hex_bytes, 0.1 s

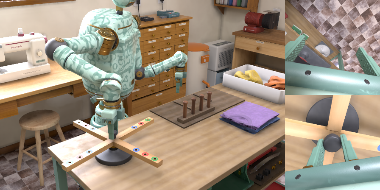R -119 649 1118, 0 100 0, 27 0 96, 34. L 244 817 2019, 0 100 0, 26 0 97, 110. Base. Camera 1552, 0 40 92, 100 0 0

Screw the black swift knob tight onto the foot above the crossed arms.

7FF7FC8017FA7EEA72C79800800800800800800000800800800
